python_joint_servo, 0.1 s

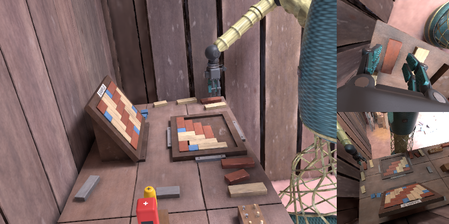R joints 145 74 6 118 -91 -58 13, 540 -522 64, 0 0 -100, -35 94 0, 64. Torso joints 661. Base. Camera 408 971 642, 25 -87 -42, -97 -23 -10
arm.servo_j([2.539, 1.295, 0.112, 2.057, -1.593, -1.021, 0.233])
arm.gripper.move(0.064)
torso.move(0.661)
base.move(0.000, 0.000, 0.000)

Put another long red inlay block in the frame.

arm.servo_j([2.492, 1.285, 0.121, 2.044, -1.602, -0.985, 0.235])
arm.gripper.move(0.051)
